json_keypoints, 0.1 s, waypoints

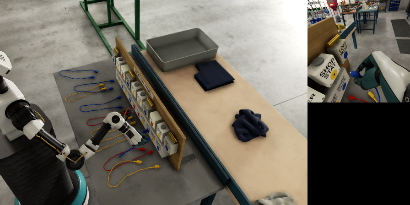R 495 -576 210, 64 -20 -74, -29 -96 0, 3, tips 12 33 124, 16 58 126, 7 45 63, -10 43 56, -22 42 51. Base. Camera -140 -1274 1506, 48 50 -72, 75 -66 4
{"arm": {"points": [418.1, -551.9, 299.2, 498.9, -564.4, 210.5, 492.0, -586.8, 210.5], "thumb": [11.8, 33.0, 124.3], "index": [15.7, 57.6, 125.8], "middle": [6.7, 45.3, 62.9], "ring": [-10.4, 43.1, 55.7], "little": [-22.0, 41.9, 51.2]}, "base": [0.0, 0.0, 0.000]}

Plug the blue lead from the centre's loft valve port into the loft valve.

{"arm": {"points": [404.3, -623.1, 286.6, 489.7, -643.1, 204.1, 482.9, -661.9, 204.0], "thumb": [17.7, 57.3, 115.6], "index": [20.7, 33.7, 115.0], "middle": [6.6, 45.3, 62.9], "ring": [-10.7, 43.5, 55.5], "little": [-21.6, 41.9, 51.2]}, "base": [0.1, 0.5, 0.000]}
